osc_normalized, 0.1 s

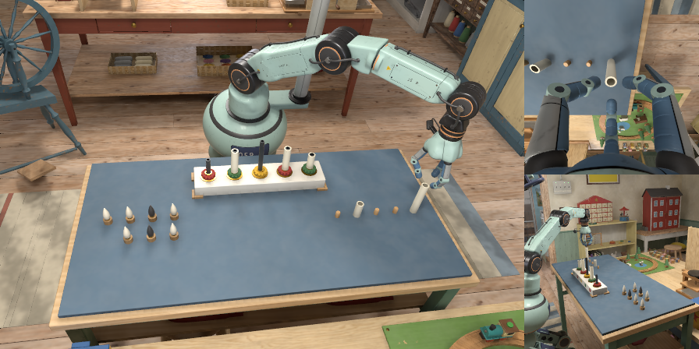R 465 436 155, 0 0 -100, 51 86 0, 38, tips 0 -27 147, 23 13 146, -24 14 147. Base. Camera 1191 -202 913, -71 16 -69, 16 99 6

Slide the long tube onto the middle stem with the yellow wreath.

[0.004, 0.002, -0.046, 0.000, 0.000, 0.000, 0.47, 0.000, 0.000, 0.000, 0.000, 0.000, 0.000, 0.000, 0.000, 0.000, 0.000, 0.000, 0.000]
